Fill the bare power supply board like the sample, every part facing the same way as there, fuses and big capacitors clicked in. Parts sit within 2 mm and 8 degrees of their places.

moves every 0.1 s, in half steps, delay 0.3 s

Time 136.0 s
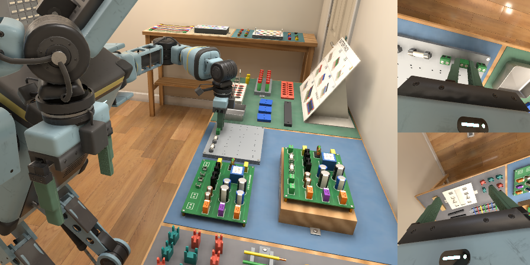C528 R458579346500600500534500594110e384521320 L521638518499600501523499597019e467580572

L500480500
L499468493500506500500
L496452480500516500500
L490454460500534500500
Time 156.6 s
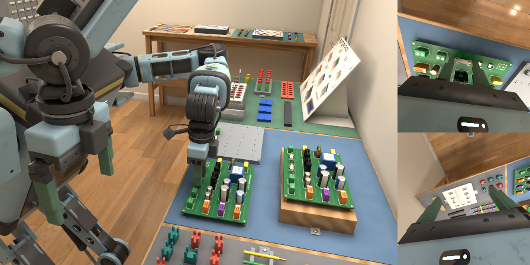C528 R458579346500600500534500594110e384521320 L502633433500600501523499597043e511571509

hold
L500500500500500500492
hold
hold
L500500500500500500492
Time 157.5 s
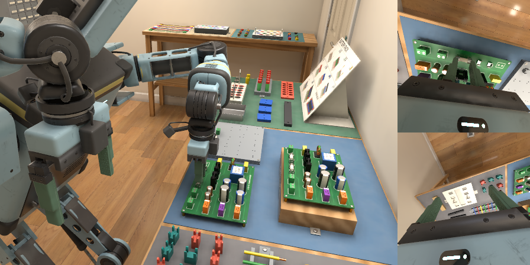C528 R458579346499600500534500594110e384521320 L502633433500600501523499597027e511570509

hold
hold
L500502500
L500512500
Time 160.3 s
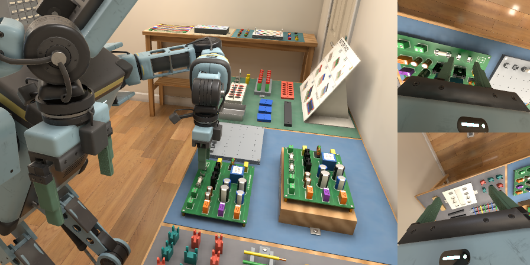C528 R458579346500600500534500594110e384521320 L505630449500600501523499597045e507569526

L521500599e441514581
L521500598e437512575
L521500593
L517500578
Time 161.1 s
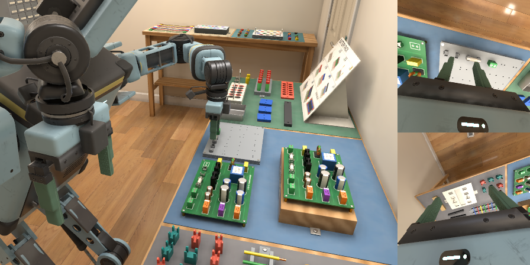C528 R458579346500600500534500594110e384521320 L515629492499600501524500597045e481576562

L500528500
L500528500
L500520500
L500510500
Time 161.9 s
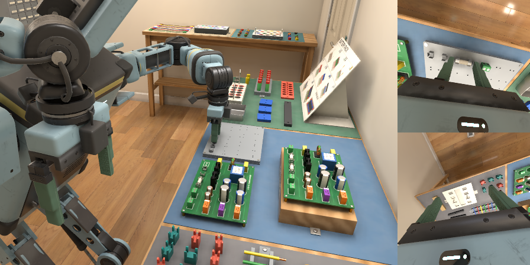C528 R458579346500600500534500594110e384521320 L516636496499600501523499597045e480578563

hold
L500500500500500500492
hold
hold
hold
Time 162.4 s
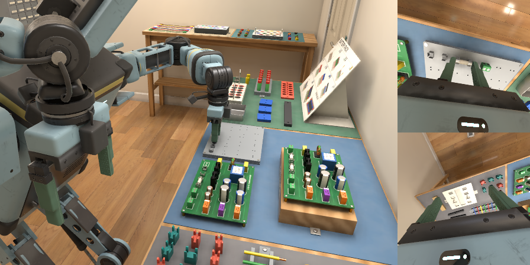C528 R458579346500600500534500594110e384521320 L516636496499600501523499597038e480578563

L500496500
L501492498
L501486498
L499480497
L497470488
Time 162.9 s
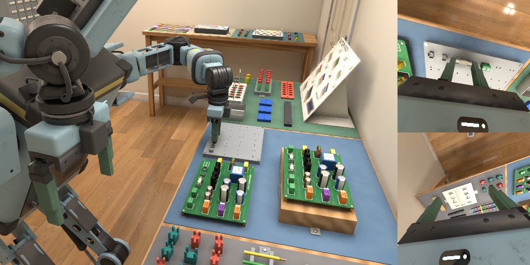C528 R458579346499600500534500594110e384521320 L516636496499600501523499597037e480578563

L493466473
L488476449
Re502500501 L485488427e548478454
L481496412e557478442
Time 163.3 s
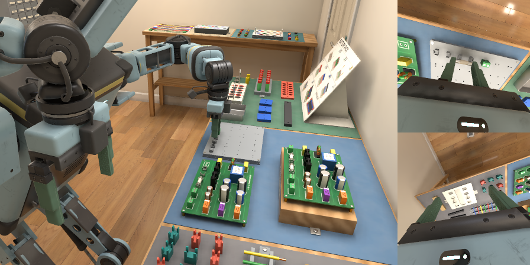C528 R458579346500600500534500594110e384521320 L515629492499600501523499597037e482576562

L478500404e560484431
L477502402e559486424
L479500402e554482415
L480500405
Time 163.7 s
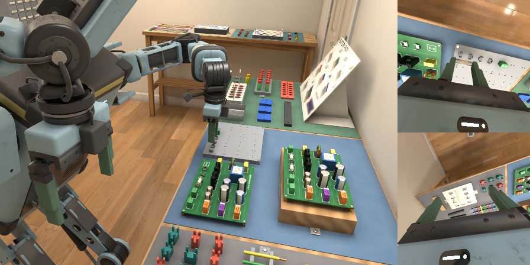C528 R458579346500600500534500594110e384521320 L511628474499600501523499597037e495572549

L482504410
L486510430
L488516453
L496516476
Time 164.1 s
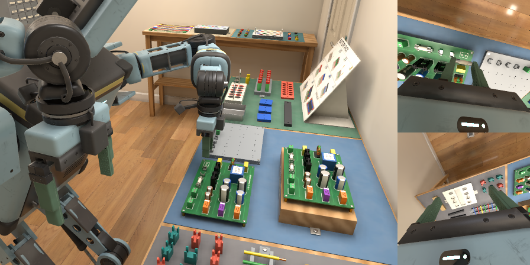C528 R458579346499600500534500594110e384521320 L506628453500600502523499597037e505569530

L499512493
L500506500
hold
hold
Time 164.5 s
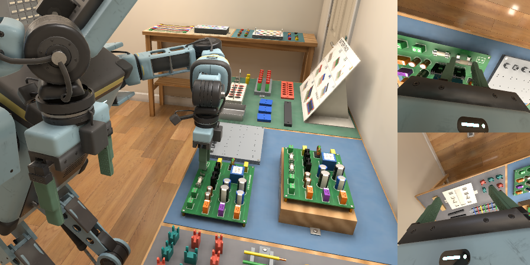C528 R458579346499600500534500594110e384521320 L505631447499600501523499597037e508570523

L500508500
L500514500
L500514500
L500512500
L498514499
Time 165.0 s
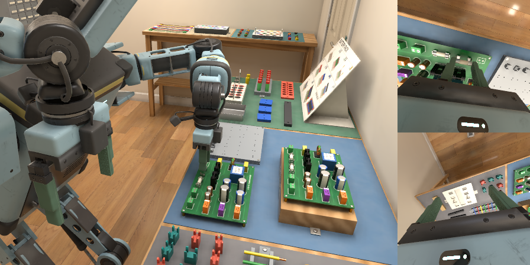C528 R458579346500600500534500594110e384521320 L505633447499600501523499597037e508571523

L500516500
hold
hold
hold
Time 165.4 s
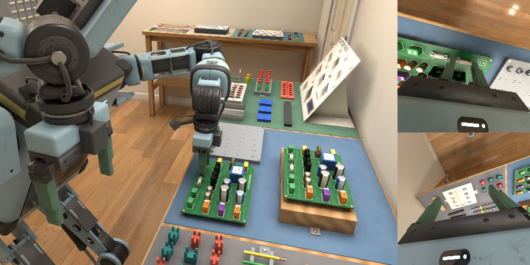C528 R458579346500600500534500594110e384521320 L505635447500600501523499597037e508572523

L500506500
L500500500500500500510
L500498500500500500506
hold
hold
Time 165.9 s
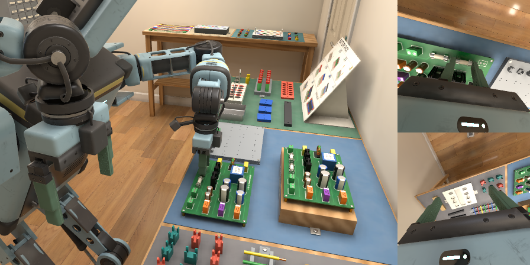C528 R458579346499600500534500594110e384521320 L505635447500600501523499597037e508572523

L500498500
L500492500e499488497
L502488501
L500490500
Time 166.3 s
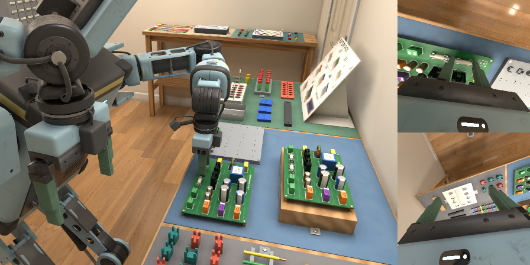C528 R458579346500600500534500594110e384521320 L505635447500600501523499597043e508572523

L500494500
hold
hold
L500500500500500500492
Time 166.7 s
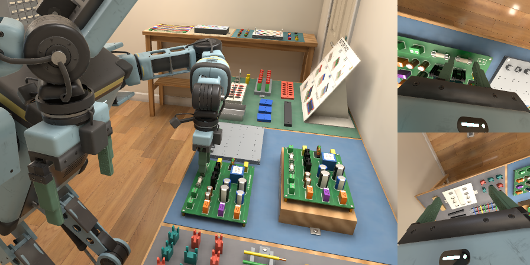C528 R458579346500600500534500594110e384521320 L505633447500600501523499597043e508570523

hold
hold
L500500500500500500492
hold
L500500500500500500492
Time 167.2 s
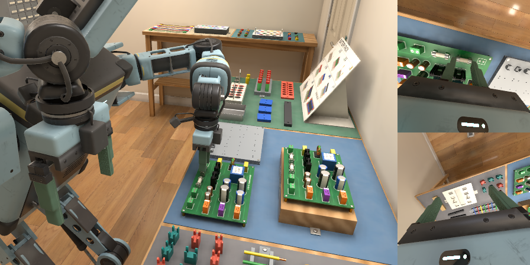C528 R458579346500600500534500594110e384521320 L505633447500600501524499597035e508570523

hold
L500502500500500500495
hold
hold
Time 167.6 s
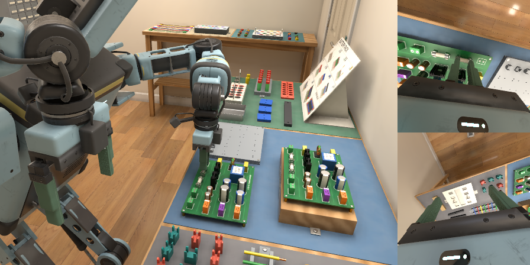C528 R458579346500600500534500594110e384521320 L505633447500600501524499597019e508570523

hold
L500510500
L500522500
L499528502
L499532502
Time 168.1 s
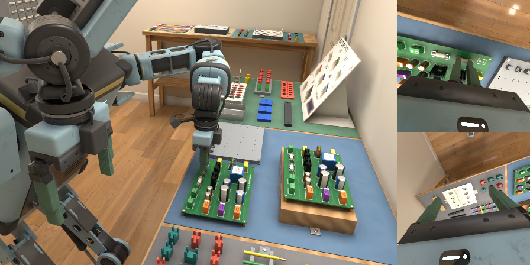C528 R458579346500600500534500594110e384521320 L505633447500600501524499597014e508571523

L499532502
hold
L499520502
L499510502
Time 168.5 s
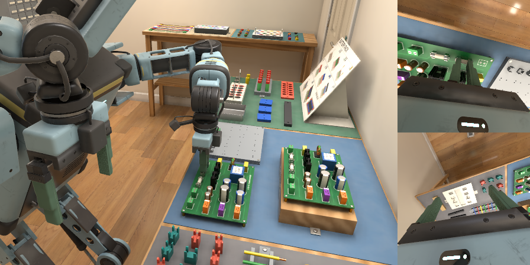C528 R457579346500600500534500594110e384521320 L505635446501600500523499597014e508572523

L499506502
hold
hold
hold
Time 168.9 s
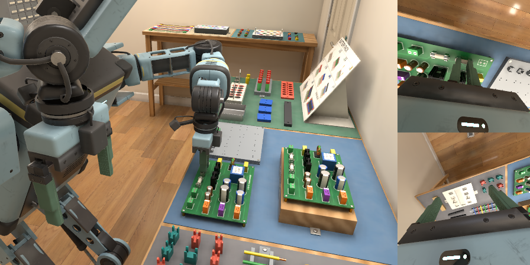C528 R458579346499600500534500594110e384521320 L505635446500600501524499597014e508572523

L499502502
L499498502
L499492502
L501486503
L504480511
L506478525500500500513
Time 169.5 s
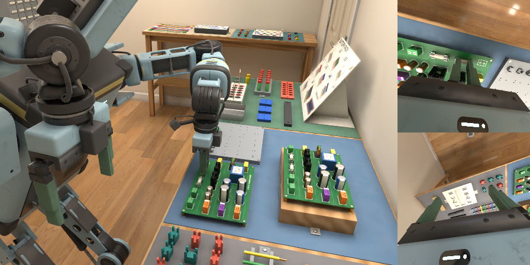C528 R458579346499600500534500594110e384521320 L505634447500600501523499597014e508572523

L512484551e481494551
L517492574e468498571
L519498588e458504582
L520500595e450508585
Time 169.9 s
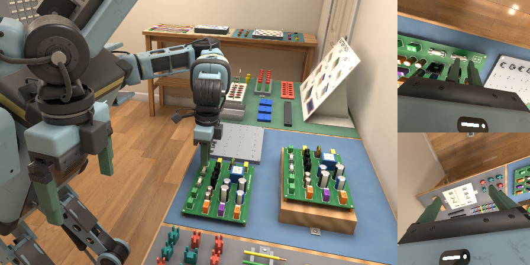C528 R458579345500600500534500594110e384521320 L506630453500600501523499597027e506570529

L521500598
L521500598
L521500598
L522500596
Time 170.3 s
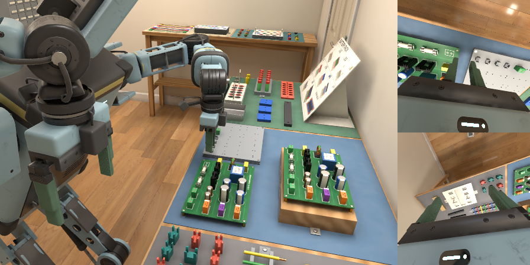C528 R458579346500600500534500594110e384521320 L511630473500600501524500597027e495572548

L522502596
L521502593
L517500578
L513500559
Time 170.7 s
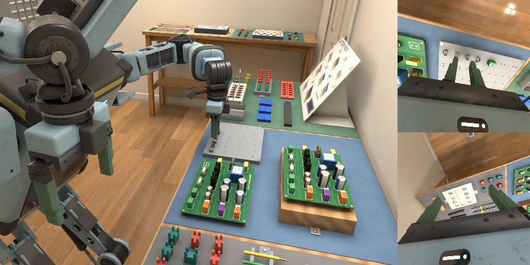C528 R458579346500600500534500594110e384521320 L516630495499600501524500597027e481576563

L508506535
L504512515
L502526505
L500536500
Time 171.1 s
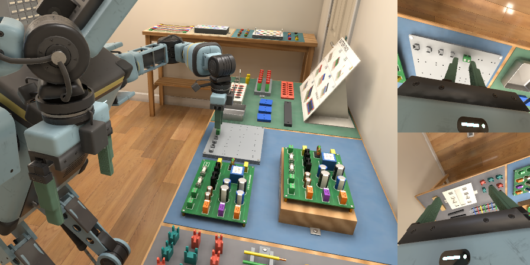C528 R458579346500600500534500594110e384521320 L518630508499600501524500597027e473578568

L500532500
L500520500
L500510500
hold
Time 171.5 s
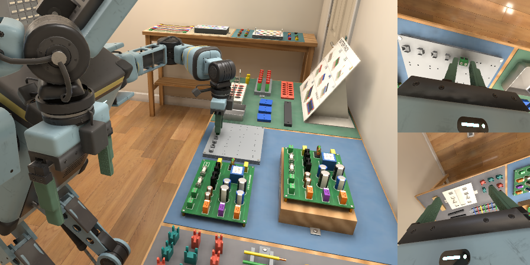C528 R458579346500600500534500594110e384521320 L519637509499600501524499597027e472579569

hold
hold
L500500500500500500495
hold
L500500500500500500495
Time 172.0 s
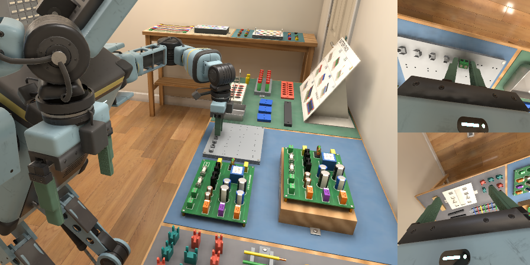C528 R458579346500600500534500594110e384521320 L519638509499600501524499597027e472580569

L500500500500500500495
L500500500500500500495
hold
L500498500500500500495
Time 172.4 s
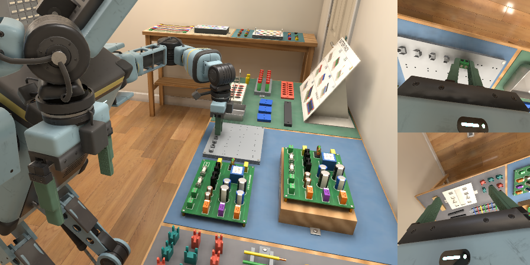C528 R458579346500600500534500594110e384521320 L519638509499600501524499597020e472580569

L501496498500500500504
L499490497
L498482499
L498474495
L495466482
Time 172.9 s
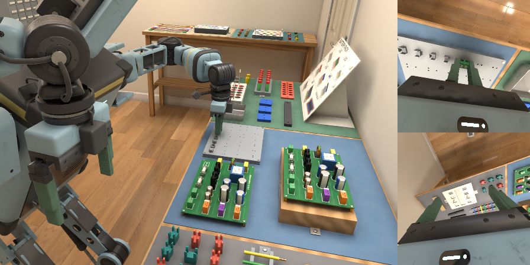C528 R458579346499600500534500594110e384521320 L519637508499600501524499597019e472579569

L492470459e526484486
L486482434e544482472
L482494415e558484460
L478500404e565486448
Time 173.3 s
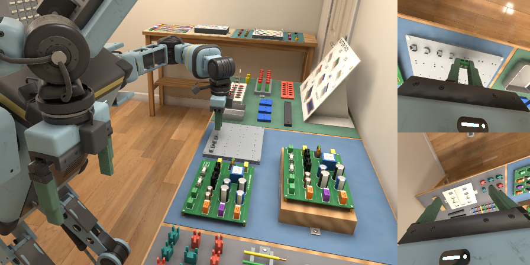C528 R458579346500600500534500594110e384521320 L518630504499600501523499597019e475578567

L478498400e565482439
L476500399e563482430
L477502402e562486427
L478502404e557488423
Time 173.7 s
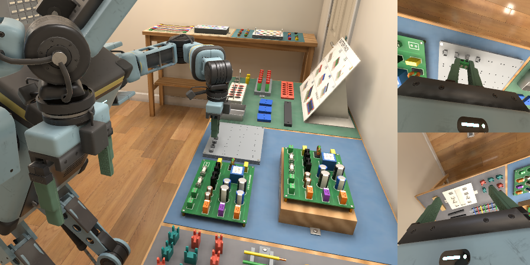C528 R458579346499600500534500594110e384521320 L514630487500600502524499597019e485575560

L481506417e547490427
L486514439e534496445
L492518464
L496514485
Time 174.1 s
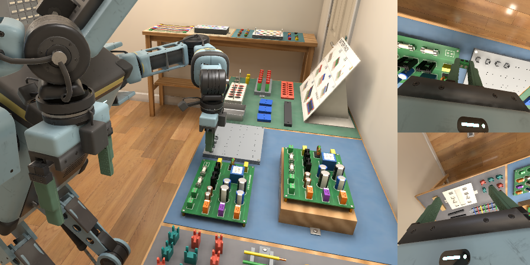C528 R458579346499600500534500594110e384521320 L508630463500600502524499597019e501571539

L499508497
L500504500
hold
hold
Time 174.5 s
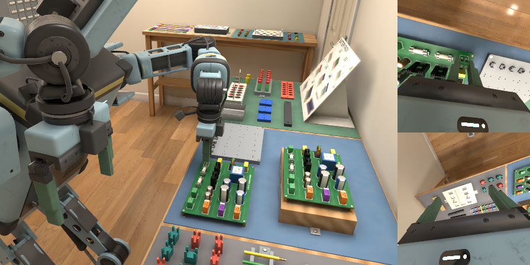C528 R458579346500600500534500594110e384521320 L507633458500600501523499597019e504571534

hold
L499506502
L499512502
L500512500
L500512500
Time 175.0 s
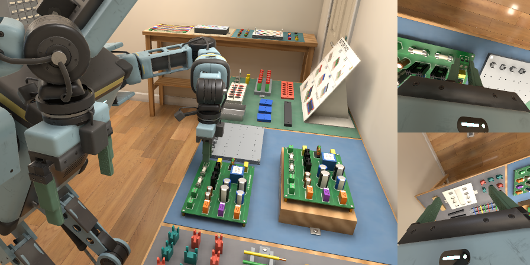C528 R458579346500600500534500594110e384521320 L507634458500600501524499597019e504572535

L500512500
L500512500
L500508500
hold
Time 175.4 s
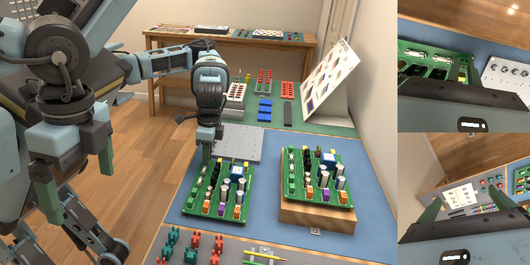C528 R458579346500600500534500594110e384521320 L507637458500600501524499597019e504573535

hold
L500502500500500500510
L500502500500500500506
hold
hold
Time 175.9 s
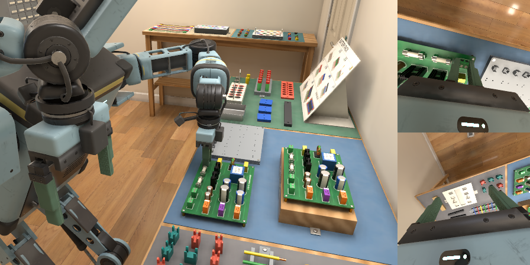C528 R458579346500600500534500594110e384521320 L507637458500600501524499597023e504574535

L500494500
L500482500
L498462499
L497438497
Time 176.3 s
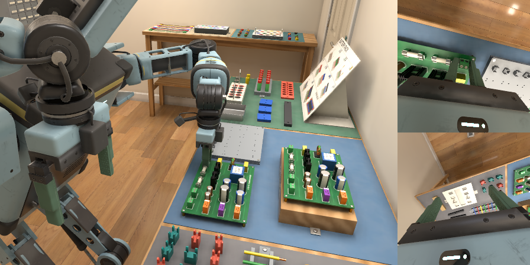C528 R458579346499600500534500594110e384521320 L507637458500600501524499597025e504574535

L493416486499502497540e498454490
L488400468497502492540
L479396449496504485540
L472400432495506482540
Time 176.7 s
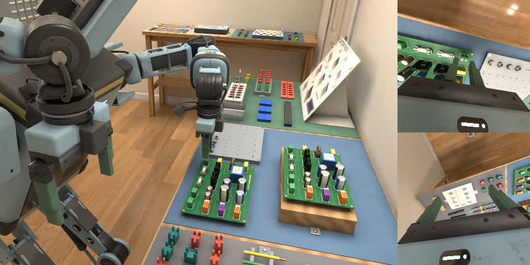C528 R458579346499600500534500594110e384521320 L507627458500600501524499597025e503570535

L468418426496506480540
L468442426494506480540e502442424
L473466435495504482526
L480484451495502487500
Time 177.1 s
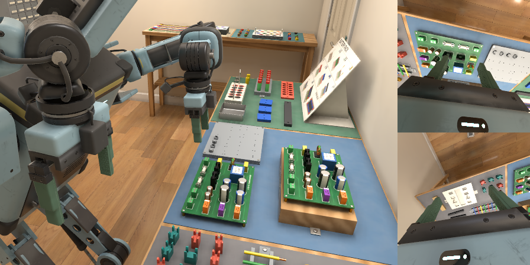C528 R458579346499600500534500594110e384521320 L501603444514599497528499596084e505555521

L489496471497502492500
L497500488
hold
L500500500
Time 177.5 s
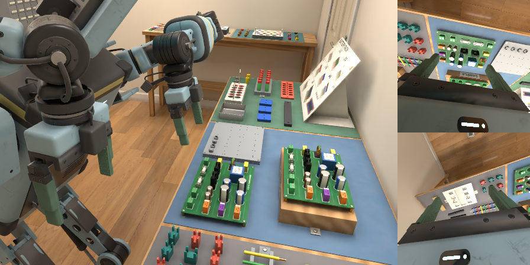C528 R458579346499600500534500594110e384521320 L496598433524597493530499595110e505548510

hold
hold
hold
hold
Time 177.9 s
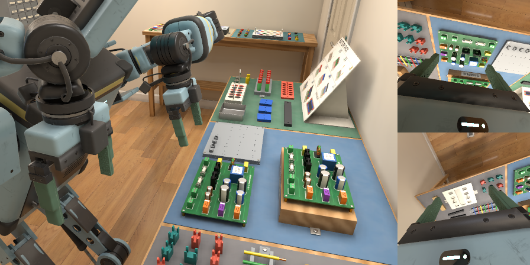C528 R458579346500600500534500594110e384521320 L496598432524597493530499595110e505548510

hold
hold
hold
hold
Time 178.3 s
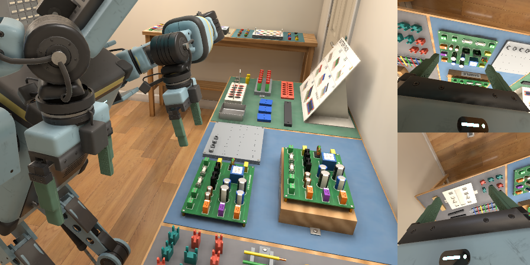C528 R458579346500600500534500594110e384521320 L496598432524597493530499595110e505548510

hold
hold
hold
hold
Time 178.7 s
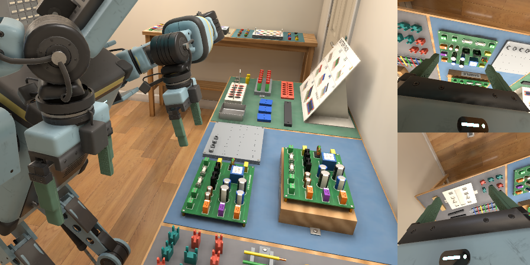C528 R458579346500600500534500594110e384521320 L496598432524597493530499595110e505548510

done
